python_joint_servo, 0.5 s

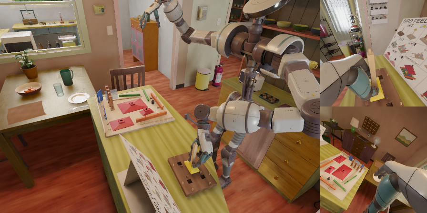R joints 4 78 56 105 85 -103 5, 435 -657 527, 0 1 -100, 100 1 0, 119, tips 21 -14 152, 30 130 154, 6 130 155. L joints 90 53 -103 113 -141 97 -17, 670 325 88, 43 -2 -90, -3 -100 0, 8, tips 22 -37 153, 24 -76 155, 9 -56 79. Torso joints 551. Base. Camera 1108 766 822, -40 -72 -56, -88 47 2
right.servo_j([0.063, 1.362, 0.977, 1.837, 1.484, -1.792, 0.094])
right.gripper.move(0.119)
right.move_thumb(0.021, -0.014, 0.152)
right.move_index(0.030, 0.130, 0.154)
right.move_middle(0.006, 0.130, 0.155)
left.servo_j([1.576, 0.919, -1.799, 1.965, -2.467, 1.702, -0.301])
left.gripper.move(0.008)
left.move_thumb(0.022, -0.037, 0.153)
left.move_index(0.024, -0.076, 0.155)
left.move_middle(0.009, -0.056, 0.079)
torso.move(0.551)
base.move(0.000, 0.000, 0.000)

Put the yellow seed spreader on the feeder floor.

left.servo_j([1.544, 0.908, -1.810, 1.941, -2.495, 1.678, -0.283])
left.gripper.move(0.000)
left.move_thumb(0.023, -0.053, 0.149)
left.move_index(0.026, -0.061, 0.150)
left.move_middle(0.009, -0.055, 0.079)
